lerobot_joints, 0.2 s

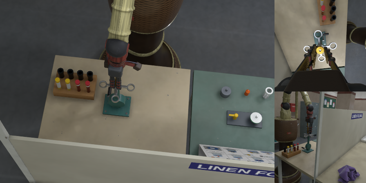R joints -14 17 36 90 0 37 89, 569 138 247, 0 -1 -100, -96 -28 0, 28. Torso joints 411. Camera 1308 532 1908, -40 -16 -90, -45 89 4
{"j1.pos": -14.4, "j2.pos": 17.3, "j3.pos": 36.2, "j4.pos": 89.9, "j5.pos": -0.4, "j6.pos": 36.6, "j7.pos": 88.8, "grip.pos": 21, "t1.pos": 410.6}

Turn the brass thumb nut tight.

{"j1.pos": -14.6, "j2.pos": 17.1, "j3.pos": 36.4, "j4.pos": 90.1, "j5.pos": -0.8, "j6.pos": 36.1, "j7.pos": 95.7, "grip.pos": 11, "t1.pos": 410.7}
